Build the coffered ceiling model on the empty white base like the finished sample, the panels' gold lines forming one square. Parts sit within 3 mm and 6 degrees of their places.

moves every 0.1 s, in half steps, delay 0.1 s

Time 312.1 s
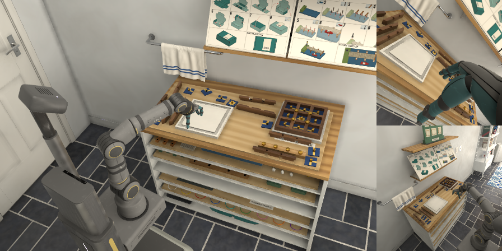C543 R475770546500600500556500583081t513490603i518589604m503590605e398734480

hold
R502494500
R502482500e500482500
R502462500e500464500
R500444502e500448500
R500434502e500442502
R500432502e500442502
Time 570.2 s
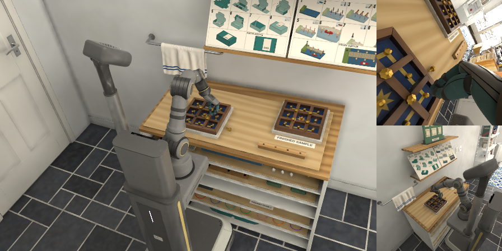C543 R495807599478597488589515457000t512535605i518542606m504543605e467721544

hold
R506502499503494503500
R511504495505486505500t501501499i499500499m500502500
R519506492508476508500t500493500i500509501m500509501
R524508488511470512500t500485500i500515500m500512500
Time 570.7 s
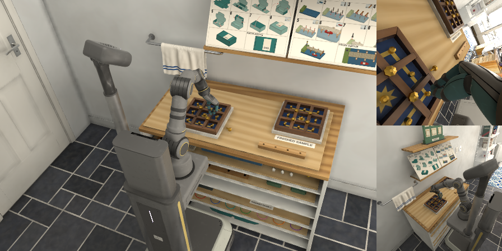C543 R495807599477597489590517461000t512534604i518542605m504544605e467721544

R527510485516462515500t500485500i501518500m500514500
R529512485518458516500i500513499m500511500
R531512485520456516500i500507499
R531512485522456515500
R531512485524456513500
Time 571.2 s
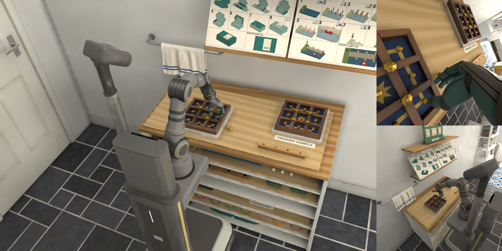C543 R500810596469595492595529487029t512519604i518560605m503560605e465719537

R531512485524458513500
R533512484525458513500
R533512484527458510500
R533512484529458510500
R531512485528458508500
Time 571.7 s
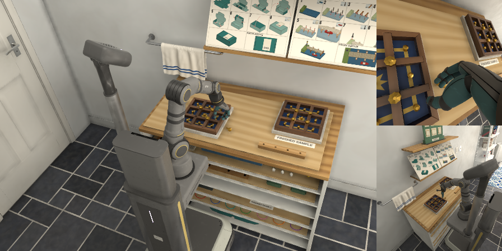C543 R506812593462593498591537520030t512518604i518560605m504561605e464717531

R531512485530458507500
R531512485530460507500
R533512484532460505500
R531512485534460505500
R529512485536462504500
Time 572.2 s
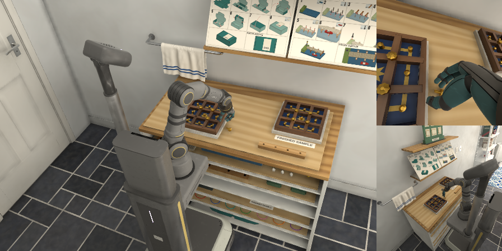C543 R511814591457590505579535551030t512518604i518560605m504561605e467717528

R528512487535462502500
R524510488537464502500
R522510491537464502500
R521508491539464501500e568526458
R519508492541466499500
